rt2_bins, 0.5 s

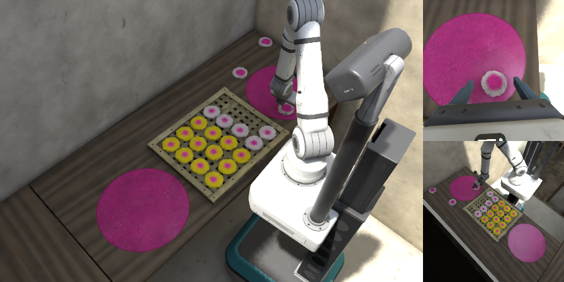R 307 -322 63, 2 -50 -87, -100 -5 0, 90. Base. Camera -155 822 1360, 36 -47 -80, -79 -62 1

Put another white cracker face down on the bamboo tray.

0 128 125 107 81 127 126 54 128 128 128
